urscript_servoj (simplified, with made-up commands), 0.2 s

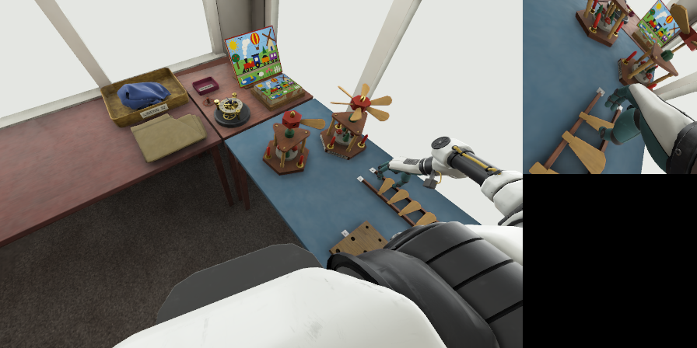R joints -19 72 65 118 -47 -70, 286 -632 60, -3 0 -100, 92 39 -3, 41, tips 15 19 124, 24 74 125, 7 75 125, -10 40 66, -21 40 59. Torso joints 442. Base. Camera 57 -31 732, 52 -17 -83, -32 -95 0
servoj([-0.3272, 1.2507, 1.1331, 2.0681, -0.8171, -1.2268])
rq_move(147)
set_thumb([0.015, 0.019, 0.124])
set_index([0.024, 0.074, 0.125])
set_middle([0.007, 0.075, 0.125])
set_ring([-0.010, 0.040, 0.066])
set_little([-0.021, 0.040, 0.059])
set_torso([0.442])
set_base([0.000, 0.000, 0.0000])

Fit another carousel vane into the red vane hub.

servoj([-0.3051, 1.2266, 1.0731, 2.1040, -0.8430, -1.3157])
rq_move(146)
set_index([0.024, 0.075, 0.125])
set_base([0.000, 0.000, 0.0001])
